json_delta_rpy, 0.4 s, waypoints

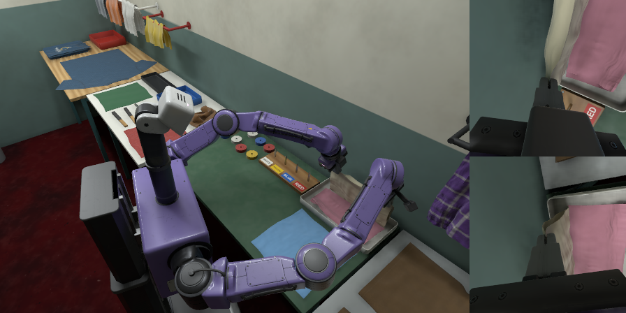R 733 -178 135, 46 13 -88, -85 -24 -47, 2. L 676 22 134, 45 13 -88, -85 -24 -47, 2. Base. Camera 47 -633 887, 25 73 -63, 94 -35 -3

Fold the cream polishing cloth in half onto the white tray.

{"right": {"position": {"x": -32.8, "y": -9.0, "z": -26.8}, "rotation": {"roll": 0.1, "pitch": 0.2, "yaw": 0.1}}, "left": {"position": {"x": -32.5, "y": -9.1, "z": -27.6}, "rotation": {"roll": 0.0, "pitch": 0.1, "yaw": 0.0}, "grip": 0.01}}
